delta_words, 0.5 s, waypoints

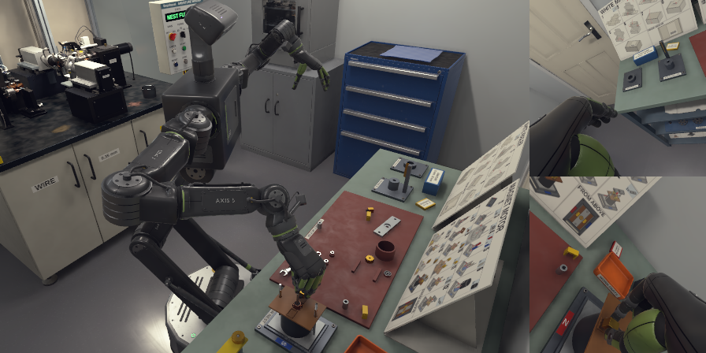R 79 666 572, -11 98 -16, 80 -1 -60, 1, tips 15 35 125, 16 57 126, 6 45 63, -10 42 56, -22 42 51. L 165 469 1375, 0 100 0, -99 0 15, 96, tips 15 12 123, 21 -106 124, 4 -106 125, -13 -107 122, -28 -104 102. Base. Camera 775, -1 53 85, 100 1 0

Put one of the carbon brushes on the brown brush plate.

R left 2 down 9 near 2 tipaway 0 close 1t501511497i502487496m500500501r500500500l500500500 L right 0t500500500 B500500500
